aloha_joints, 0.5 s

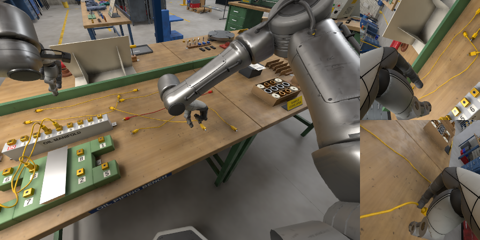R joints 104 39 -109 118 92 -93 161, 554 -147 68, -16 -6 -99, 33 -94 0, 16, tips 15 28 134, 16 73 135, 7 47 80, -11 43 71. L joints 108 81 -104 125 65 -78 74, 625 355 253, -6 30 -95, -98 -18 1, 16, tips 15 -28 134, 16 -73 135, 7 -47 80, -11 -43 71. Torso joints 687. Base. Head -9 46. Camera 136 -10 537, 69 -11 -72, -15 -99 0
[1.888, 1.405, -1.808, 2.173, 1.142, -1.360, 1.291, 0.15, 0.015, -0.028, 0.134, 0.016, -0.073, 0.135, 0.007, -0.047, 0.080, -0.011, -0.043, 0.071, 1.815, 0.681, -1.905, 2.055, 1.605, -1.620, 2.815, 0.15, 0.015, 0.028, 0.134, 0.016, 0.073, 0.135, 0.007, 0.047, 0.080, -0.011, 0.043, 0.071, 0.687, 0.000, 0.000, 0.000, -0.151, 0.801]

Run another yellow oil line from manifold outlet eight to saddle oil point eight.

[1.887, 1.405, -1.809, 2.173, 1.141, -1.359, 1.290, 0.15, 0.015, -0.028, 0.134, 0.016, -0.074, 0.135, 0.007, -0.047, 0.080, -0.011, -0.043, 0.070, 1.808, 0.769, -1.934, 2.128, 1.564, -1.612, 2.815, 0.15, 0.014, 0.028, 0.134, 0.016, 0.073, 0.135, 0.007, 0.047, 0.079, -0.011, 0.044, 0.071, 0.687, 0.000, 0.000, 0.000, -0.152, 0.801]
